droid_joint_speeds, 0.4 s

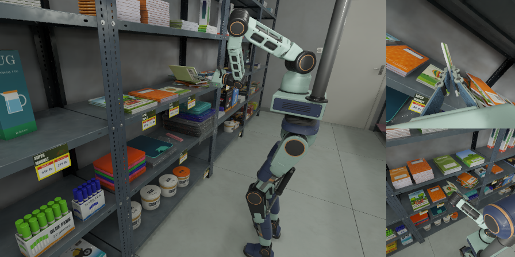R joints -38 61 -41 137 11 -94 -10, 602 -5 1068, 100 4 1, 2 -69 73, 5. Torso joints 426. Base. Camera -66 1200 1263, 45 -81 -38, -86 -51 5

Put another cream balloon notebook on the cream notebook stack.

[-0.42, 0.49, -0.36, -0.04, 0.30, 0.16, -1.13, 1.00, 0.000, 0.000, 0.000, 0.000]
